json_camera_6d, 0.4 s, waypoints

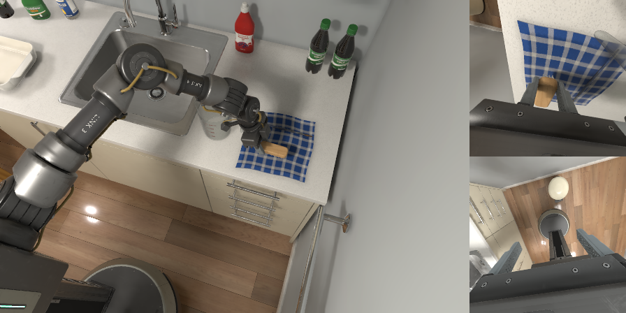R -214 374 505, 2 43 90, -31 86 -40, 110. L 94 -36 1095, 34 49 80, 31 -86 40, 35. Camera 1960, -2 -43 -90
{"right": {"position": [-0.214, 0.374, 0.505], "rotation": [0.952, 0.268, -0.149, -0.306, 0.864, -0.400], "gripper": 0.110}, "left": {"position": [0.094, -0.036, 1.095], "rotation": [-0.890, -0.116, 0.442, 0.310, -0.864, 0.397], "gripper": 0.035}}

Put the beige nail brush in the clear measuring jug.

{"right": {"position": [-0.214, 0.375, 0.505], "rotation": [0.952, 0.268, -0.150, -0.306, 0.864, -0.399], "gripper": 0.110}, "left": {"position": [0.034, -0.129, 0.982], "rotation": [-0.900, -0.427, 0.085, 0.425, -0.822, 0.378], "gripper": 0.025}}
